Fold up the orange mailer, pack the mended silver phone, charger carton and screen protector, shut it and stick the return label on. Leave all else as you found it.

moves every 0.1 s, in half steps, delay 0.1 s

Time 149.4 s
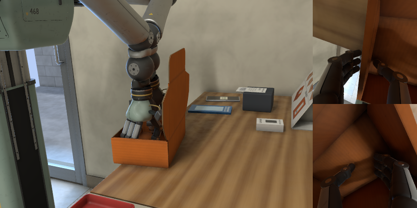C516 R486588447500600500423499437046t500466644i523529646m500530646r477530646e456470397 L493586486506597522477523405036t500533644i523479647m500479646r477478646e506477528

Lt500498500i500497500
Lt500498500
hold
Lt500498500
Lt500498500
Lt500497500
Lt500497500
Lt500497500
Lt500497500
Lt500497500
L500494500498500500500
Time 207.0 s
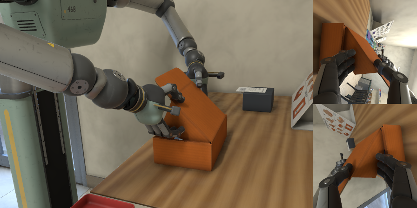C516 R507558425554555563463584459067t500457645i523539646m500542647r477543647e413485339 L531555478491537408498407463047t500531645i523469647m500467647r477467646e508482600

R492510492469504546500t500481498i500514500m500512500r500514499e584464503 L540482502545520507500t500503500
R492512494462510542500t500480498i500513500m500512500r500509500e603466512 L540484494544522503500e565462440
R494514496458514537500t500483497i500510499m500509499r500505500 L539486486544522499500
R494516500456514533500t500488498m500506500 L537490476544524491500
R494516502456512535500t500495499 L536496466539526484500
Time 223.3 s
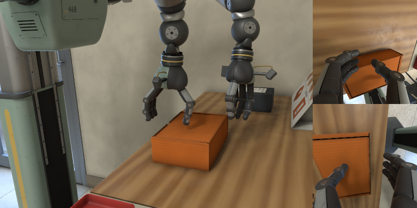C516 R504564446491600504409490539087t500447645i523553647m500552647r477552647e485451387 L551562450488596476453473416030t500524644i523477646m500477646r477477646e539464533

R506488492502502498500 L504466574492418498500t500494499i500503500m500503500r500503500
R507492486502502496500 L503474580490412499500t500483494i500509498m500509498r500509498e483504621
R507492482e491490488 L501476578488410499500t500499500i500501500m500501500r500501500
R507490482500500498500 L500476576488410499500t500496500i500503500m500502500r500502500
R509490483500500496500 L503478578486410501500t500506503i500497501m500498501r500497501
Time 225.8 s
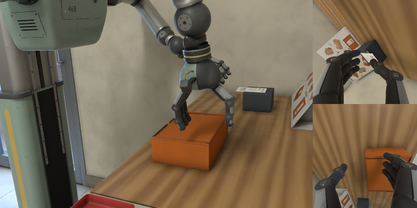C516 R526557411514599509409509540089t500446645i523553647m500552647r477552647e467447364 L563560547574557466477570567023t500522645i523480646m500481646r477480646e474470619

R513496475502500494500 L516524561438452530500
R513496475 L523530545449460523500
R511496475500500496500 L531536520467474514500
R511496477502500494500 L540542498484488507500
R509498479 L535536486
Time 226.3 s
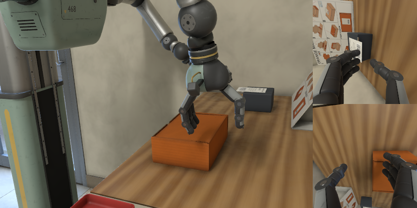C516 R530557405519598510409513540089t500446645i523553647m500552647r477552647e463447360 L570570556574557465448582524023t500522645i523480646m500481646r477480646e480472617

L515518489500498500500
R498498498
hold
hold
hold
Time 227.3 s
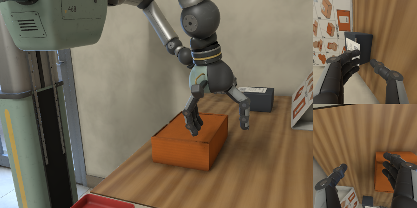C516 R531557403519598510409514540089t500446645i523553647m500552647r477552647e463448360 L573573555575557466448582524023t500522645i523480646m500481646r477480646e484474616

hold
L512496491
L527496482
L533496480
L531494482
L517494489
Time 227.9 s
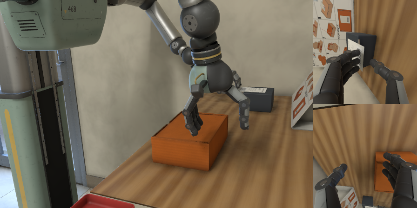C516 R531557403519598510410514540089t500446645i523553647m500552647r477552647e463448360 L579572552574557466448582524023t500522645i523480646m500481646r477480646e489475614

hold
hold
hold
L498498498
Lt500491500i500504500m500509497r500504500
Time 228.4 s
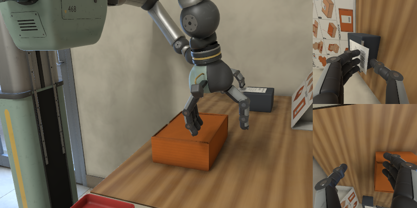C516 R531557403519598510410514540089t500446645i523553647m500552647r477552647e463448360 L580572551575557466448582524023t500522645i523480646m500481646r477480646e489475613

hold
Lt500491500m500509497
Lt500490498m500509496
Lt500492498m500509496
Lm500509496
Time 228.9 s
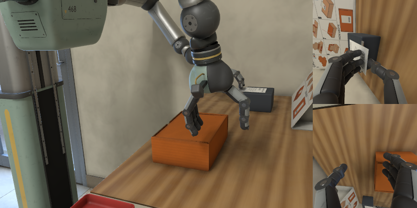C516 R531557403519598510409514540089t500446645i523553647m500552647r477552647e463448360 L580572551575557466448582524002t500511644i523484646m500492642r477484646e489475613

Lt500494498m500508495
Lt500492498m500508496
Lt500490497
hold
Lt500490497
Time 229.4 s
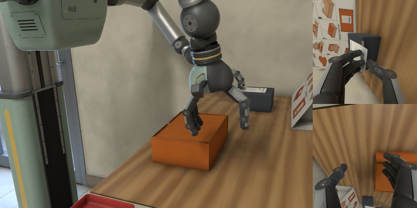C516 R531557403519598510410514540089t500446645i523553647m500552647r477552647e463448360 L580572551575557466448582524000t500507644i523484646m500492642r477484646e489475613

hold
hold
Rt500504500i500497500m500497500r500498500 L506482496
Rt500505500i500495500m500495500r500496500 L514466491
L519456489
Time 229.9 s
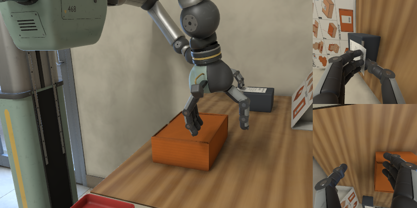C516 R531557403519598510409514540087t500447645i523552647m500551647r477552647e463448360 L581570551575557466448582524000t500505644i523484646m500491642r477484646e488475614

Ri500495500m500496500r500496500 L521454489
Rt500502500i500497500r500496500 L523446487t500502499
Rm500498500 L527444484t500503498
Rt500499500r500500499 L527444486t500504498
Rt500507500i500495500m500495500r500497500 L525442487m500505497
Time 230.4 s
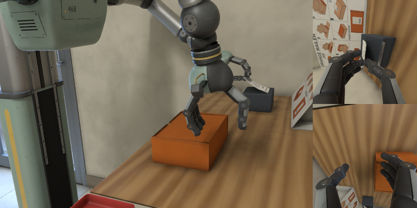C516 R531557403519598510410514540078t500451645i523546647m500547647r477546647e463448360 L587557547574557466448582524000t500508644i523484646m500494641r477484646e486473615

Rt500502500i500499500m500499500r500500499 L513442485t500500498m500503499
Rt500505500i500497500m500497500r500497500 L499446482t500500498
Rt500499500i500502500m500502500r500501500 L480462465
Rr500501500 L463482448
L448496429
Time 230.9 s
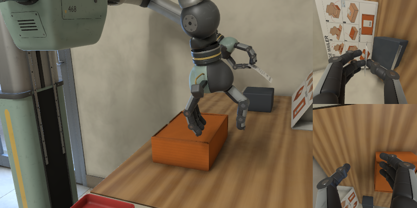C516 R531557403519598510410514540073t500454645i523544647m500544647r477545647e463448360 L588545541575557466448582524000t500511642i523484646m500496641r477484646e485472615

L437502418
L433502412t500499499m500502499
L433502414t500500498m500504498
L431502412t500501498m500505497
L431502412t500501498
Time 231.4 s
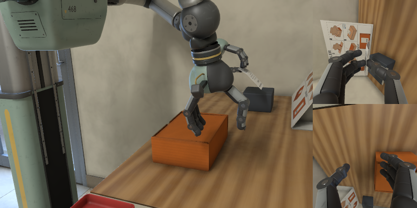C516 R531557403519598510410514540075t500453645i523546647m500546647r477546646e463448360 L571546519575557466448582524000t500512641i523484646m500497640r477484646e493474611

L431502410t500501498m500504498e568520456
L433502412t500501498m500504498
L433500412
L433502416
L452500439
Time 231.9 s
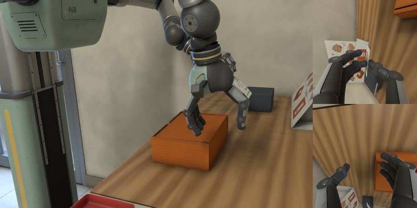C516 R531557403519598510410514540075t500453645i523546647m500546647r477546646e463448360 L553546495574558466448582524000t500515640i523484646m500500638r477484646e512482597

L468500460e547514447
L474500469498500498500e554498435
L474500467e569470408
Re502498502 L478500471e577436385
L481496477e560426398
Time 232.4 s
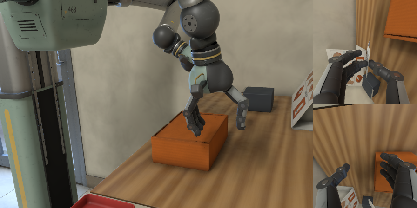C516 R531557403519598510410514540075t500453645i523546647m500546647r477546646e463448360 L545547484574558465448582524000t500515639i523484646m500500638r477484646e529476576

L472500472e538450424
L449502445e531500420
L431502424e525556416
L427506416e511596421
L429504416e501602420
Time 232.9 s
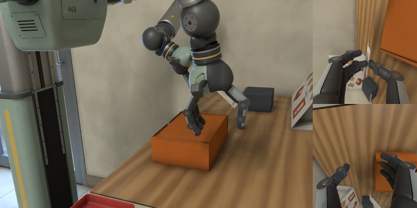C516 R531557403519598510410514540075t500453645i523546647m500546647r477546646e463447360 L534547469575557466448582524000t500515639i523484646m500500638r477484646e537479552

L431502416e498582402
L433502418500500500500e494562390
L440502425
L453500443
L474498471
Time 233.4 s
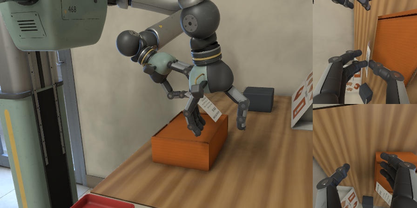C516 R531557403519598510410514540075t500453645i523546647m500546647r477546646e463447360 L518548448575557467448582524000t500515639i523484646m500500638r477484646e535495526

L492498494498500500500
hold
hold
hold
hold
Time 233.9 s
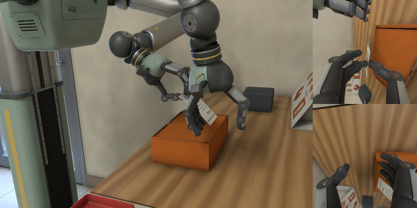C516 R531557403519598510409514540075t500453645i523546647m500546647r477546646e463447360 L516548446575557466448582524000t500515639i523484646m500500638r477484646e535496525

R498498502 L500500504
hold
hold
hold
hold
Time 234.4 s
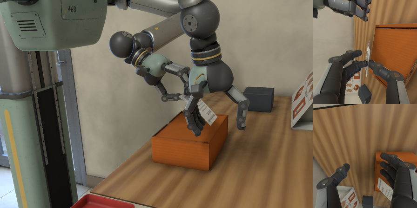C516 R531557403519598510410514540075t500453645i523546647m500546647r477546646e463447360 L516548446575557466448582524000t500515639i523484646m500500638r477484646e535495525

R505502524496500500500 L492516506
R515506549490502503500 L489532511
R522512569488502505500 L489534513
R523514577486502505500 L489532511
R519514581486502505500 L483534511
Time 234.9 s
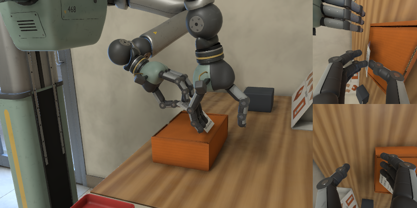C516 R535559416516599502410514540075t500453645i523546647m500546647r477546646e475448373 L514555448575557466448582524000t500515639i523484646m500500638r477484646e534495522

R513514579488502505500e561508585 L477536511
R510512572490502505500 L477538509e491516484
R507512558492502504500 L478536507e492524494
R502520536 L488522507e492520504
R497528518 Le498506506
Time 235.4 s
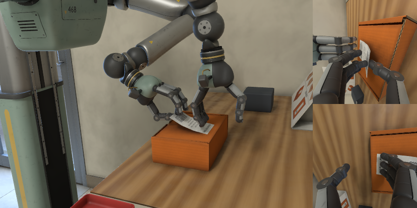C516 R538564433512599494410513541075t500453645i523546647m500546647r477546646e487451391 L509564450575557466448582523000t500515639i523484646m500500638r477484646e533498518

R496528506 L498500500
R496522500
R496512500
hold
hold
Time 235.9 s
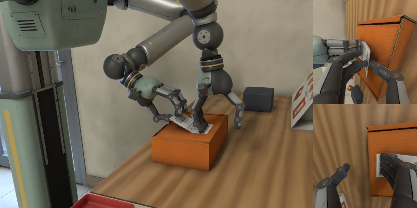C516 R537568434512599495410513541075t500453645i523545646m500545646r477546646e488454392 L509565450575557466448582524000t500515639i523484646m500500638r477484646e533498518

hold
Ri500501500 Lm500501499
L500496500t500501500m500501500
Rr500501501 L502496498i500499500m500499500r500499500
R498506500498500498500 L502496498
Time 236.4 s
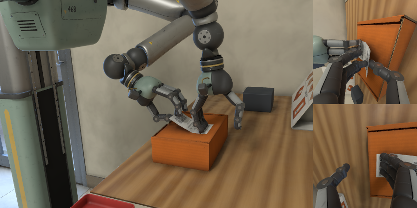C516 R537568434512599495410513541075t500453645i523545646m500545646r477546646e488454392 L510564450575557466448582524000t500516639i523484646m500500638r477484646e533498518

Ri500502501m500502501 L502496498t500501500i500498500m500498500r500498500
L502496500t500502500i500498500m500498500r500498500
R498506498 L502496500t500503500i500497500m500497500r500497500
Ri500501500 L502496498t500503500
Lt500503500
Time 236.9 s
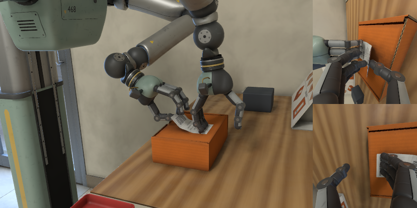C516 R537568434512599495409513541076t500453645i523546647m500546647r477546647e488454392 L511563449575557466448582524004t500519640i523481646m500497638r477481646e533498519

Rm500501500
L498498500
Lt500501501
hold
L492498504t500500501
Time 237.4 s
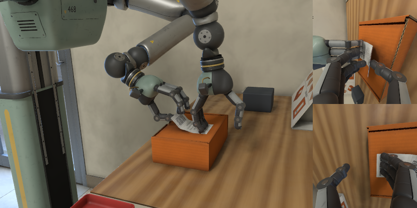C516 R537568434512599495410513541076t500453645i523546647m500546647r477546647e488454392 L511563449575557466448582524007t500521640i523480646m500496638r477480646e533498519

Ri500500499 L477498515t500499500
L465498524e494512496
Rm500501500 L463498526t500500501i500498500m500495503r500498500e492520502
L472498528502500500500t500503503i500496500m500486506r500496500e496514506
Ri500500501 L486498535506502498500t500505503m500484507e501506520
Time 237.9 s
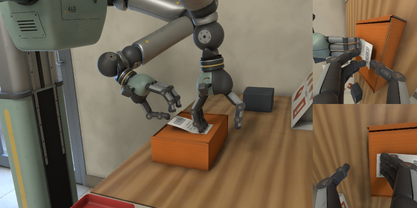C516 R537568434512599495410513541076t500453645i523546646m500546647r477546647e488454392 L503563455575557466448582524012t500521641i523479647m500492641r477479646e532500518

L499498544508506496500t500504503m500486505e507504544
L505498552510506495500m500491503e507504558
L505496544508504498500e505504552
L501496522m500497501e504502530
L500500506t500500501e501502512
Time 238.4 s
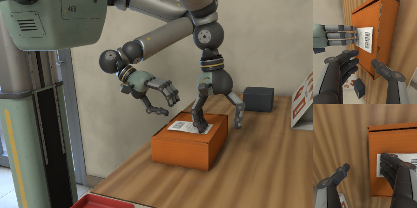C516 R537568434512599495409513541076t500453645i523546647m500546647r477546647e488454392 L504562465575557466451582531031t500525644i523476647m500477646r477476646e533501529

hold
hold
Rr500499500 L498498500
L500498502502502500500
R488506503 L513498517506506498500e504492534
R478506507 L528500536512508493500e507486558
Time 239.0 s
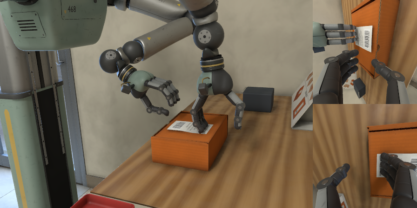C516 R537568434512599495410513541076t500453645i523546647m500546647r477546646e488454392 L504562466574558466452581533031t500525645i523476647m500477647r477476646e533501532

R471506512i500501500m500501500 L541500552516512491500e508474576
R469506514m500502500r500502500 L548498561519514491500e507462588
R469506512i500503500r500503500 L550498565521514491500e503458588
R469504512m500503500r500504500 L548498565519514491500e497458582
R471504510i500504499m500504500 L543498558518514493500e496462566
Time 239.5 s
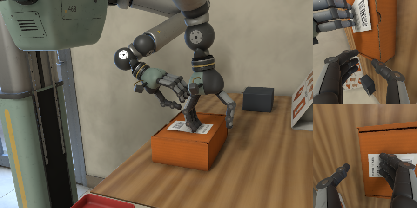C516 R531568437512599494410513541073t500453645i523544647m500544646r477543646e488454391 L516562481575557466463578551031t500525645i523476647m500477647r477476646e535491553

R471504510i500504500r500505501 L537498548516510493500e493474550
R478504505i500504500r500505501 L522498529512506495500e494488532
Ri500501500m500503500 L507498510
Ri500499500r500506500
L498500498
